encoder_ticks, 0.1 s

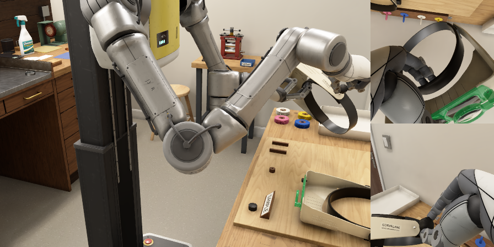R joints 36 26 -22 116 55 -71 39, 630 -24 1169, -12 61 -78, 89 42 19, 7, tips 16 34 134, 17 66 136, 7 49 67, -11 46 60. L joints 21 18 -69 115 -66 -96 -61, 503 110 1152, 65 61 45, -73 35 59, 66, tips 12 -9 134, 26 -90 135, 7 -93 135, -11 -47 60. Torso joints 881. Base. Camera 571 -1009 1466, -33 85 -40, 93 36 0
2455,2343,1798,3366,2678,1244,2487,7,16,34,134,17,66,136,7,49,67,-11,46,60,2288,2251,1267,3352,1301,954,1352,66,12,-9,134,26,-90,135,7,-93,135,-11,-47,60,881,0,0,2048

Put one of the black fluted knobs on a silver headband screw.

2454,2332,1783,3361,2666,1250,2484,0,15,50,129,19,51,131,7,49,67,-11,46,60,2288,2251,1267,3352,1300,954,1352,52,13,-55,123,23,-65,131,6,-69,130,-11,-47,60,881,0,0,2048
